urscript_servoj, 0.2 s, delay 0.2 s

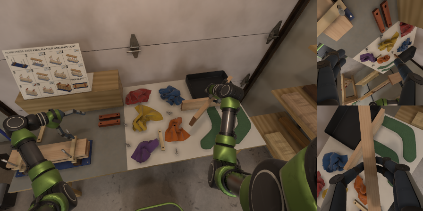R joints 25 15 99 29 -69 111, 636 -440 278, 35 -31 -89, -80 -60 -10, 17, tips 0 -17 144, 12 17 146, -12 17 146. L joints 31 20 85 68 -91 125, 591 329 275, 12 -51 -85, 71 -55 43, 114, tips 0 66 145, 12 -65 147, -12 -65 147. Torso joints 779. Base. Camera 109 -14 977, 60 -11 -79, -18 -98 0
servoj([0.4311, 0.2565, 1.7250, 0.5115, -1.2128, 1.9300]) # right
rq_move(220) # right
set_thumb([0.000, -0.017, 0.144]) # right
set_index([0.012, 0.017, 0.146]) # right
set_middle([-0.012, 0.017, 0.146]) # right
servoj([0.5473, 0.3483, 1.4914, 1.1803, -1.5909, 2.1788]) # left
rq_move(24) # left
set_thumb([0.000, 0.066, 0.145]) # left
set_index([0.012, -0.065, 0.147]) # left
set_middle([-0.012, -0.065, 0.147]) # left
set_torso([0.779])
set_base([0.000, 0.000, 0.0000])

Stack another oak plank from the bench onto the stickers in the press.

servoj([0.2909, 0.1847, 1.8626, 0.6517, -1.2706, 1.9094]) # right
rq_move(250) # right
set_thumb([0.000, 0.014, 0.127]) # right
set_index([0.012, -0.008, 0.134]) # right
set_middle([-0.012, -0.009, 0.134]) # right
servoj([0.4210, 0.2901, 1.5109, 1.4307, -1.6418, 2.0412]) # left
set_base([0.000, 0.000, -0.0003])
